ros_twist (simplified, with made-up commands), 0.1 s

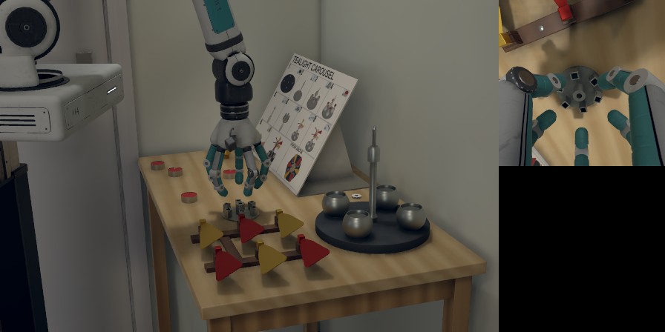R 393 230 853, 0 -1 -100, -65 76 -1, 68, tips 0 -42 147, 40 -13 147, 25 34 146, -25 34 146, -40 -13 146. Base. Camera 655 -1158 1357, -16 94 -31, 99 16 -3

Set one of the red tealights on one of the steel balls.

twist: {linear: {x: -0.197, y: 0.123, z: -0.013}, angular: {x: 0.00, y: 0.00, z: 0.00}}
gripper: {position: 0.068}
thumb: {thumb_x: 0.000, thumb_y: 0.000, thumb_z: 0.000}
index: {index_x: 0.000, index_y: 0.000, index_z: 0.000}
middle: {middle_x: 0.000, middle_y: 0.000, middle_z: 0.000}
ring: {ring_x: 0.000, ring_y: 0.000, ring_z: 0.000}
little: {little_x: 0.000, little_y: 0.000, little_z: 0.000}
cmd_vel: {linear: {x: 0.000, y: 0.000}, angular: {z: 0.00}}
